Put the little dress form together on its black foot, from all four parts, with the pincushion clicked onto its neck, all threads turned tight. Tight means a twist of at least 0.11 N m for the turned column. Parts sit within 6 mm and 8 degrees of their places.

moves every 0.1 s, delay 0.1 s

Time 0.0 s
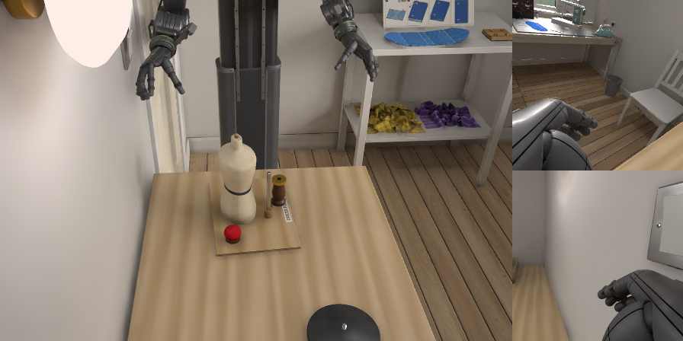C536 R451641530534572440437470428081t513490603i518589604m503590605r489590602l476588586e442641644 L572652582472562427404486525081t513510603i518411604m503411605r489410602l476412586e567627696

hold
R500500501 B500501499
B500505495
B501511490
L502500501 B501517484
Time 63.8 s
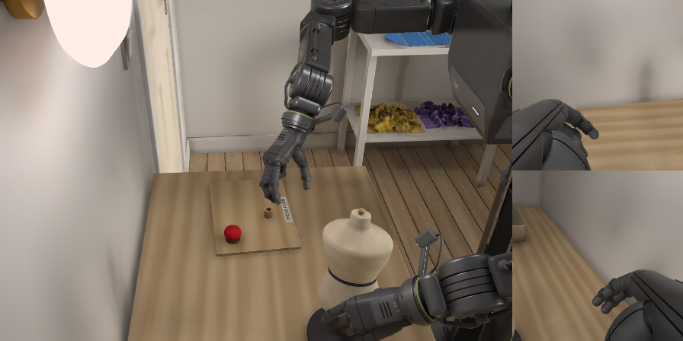C536 R516656453517595475416500445060t513503605i520575606m505576605r491534555l482533549e547602549 L539658382481582554595501532040t513497605i513424606m506463562r492466555l482467550e638593365

R463545545511505507500
R464547545511505507500
R465547543511505507500e502515506
R466548543511504507500e502517503
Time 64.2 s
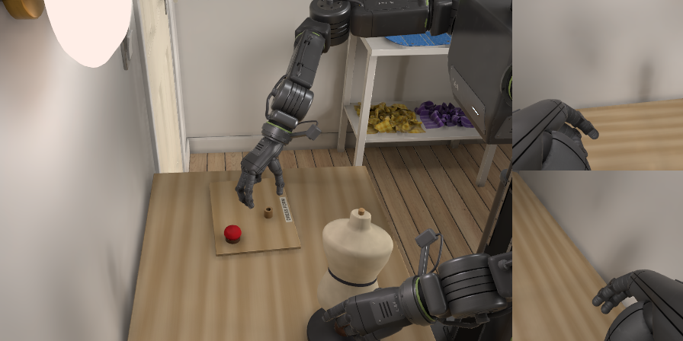C536 R504672467509599486413501450060t513503605i520575606m505576605r491534555l482533550e548607553 L539658382481582554595501532040t513497605i513424606m506463562r492466555l482467550e638593365

R466550541511504507500e503519499
R467552540510504506500e503523495
R471552536509504506500e505525494
R475550531507503505500e505526490
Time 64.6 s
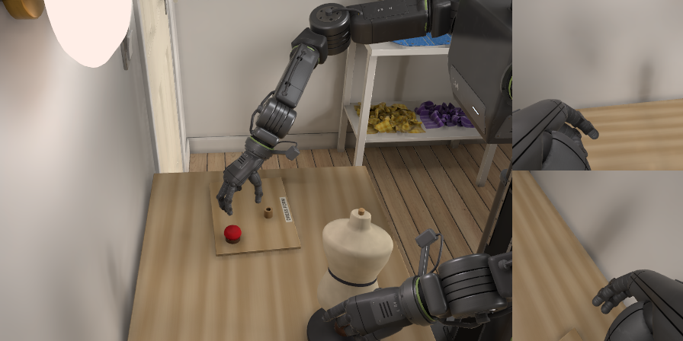C536 R494686479504600495412501453060t513503605i520575606m505576605r491534555l482533550e549614553 L539658382481582554595501532040t513497605i513424606m506463562r492466555l482467550e638593365

R484544521505502504500
R491535512503501503500
R498523505502501502500
hold
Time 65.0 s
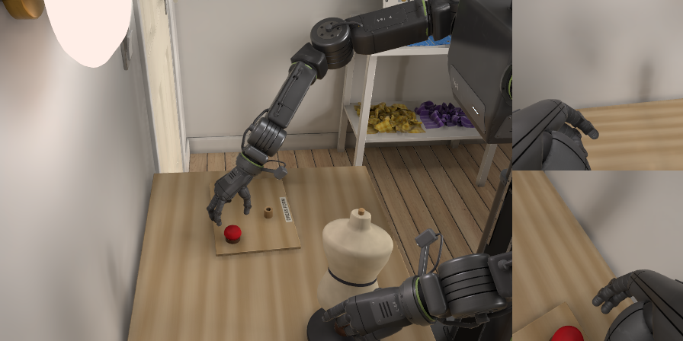C536 R490698484500600500411500455060t513503605i520575606m505576605r491534555l482533550e550621550 L539658382481582554595501532040t513497605i513424606m506463562r492466555l482467550e638593365

R501504501
hold
hold
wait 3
R502508501t500505500i500496500m500495500
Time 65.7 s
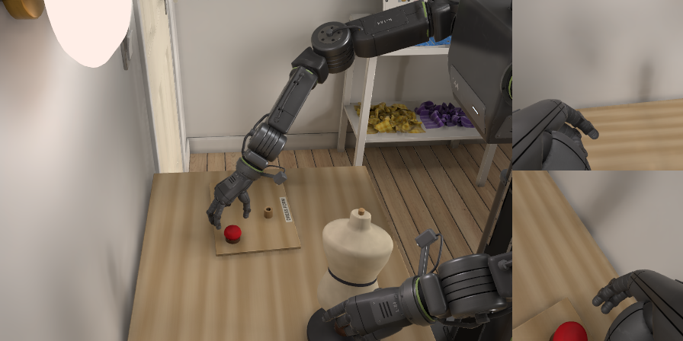C536 R490700484500600500411500455060t513503605i520575606m505576605r491534555l482533550e551622549 L539658382481582554595501532040t513497605i513424606m506463562r492466555l482467550e638593365

R503517501499500500500
R503523501i500496500m500495500
R502523501t500504500i500496500m500495500
R502515501t500504500i500496500m500495500
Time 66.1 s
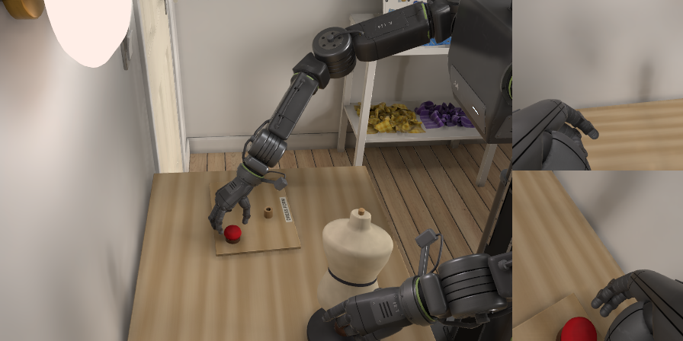C536 R490706484500600499411500455048t513509605i520570606m505569605r491534555l482533550e552626547 L539658382481582554595501532040t513497605i513424606m506463562r492466555l482467550e638593365

R502508501t500504500i500496500m500495500
Rt500504500i500496500m500495500
Rt500504500i500495500m500495500
Rt500504500i500495500m500495500
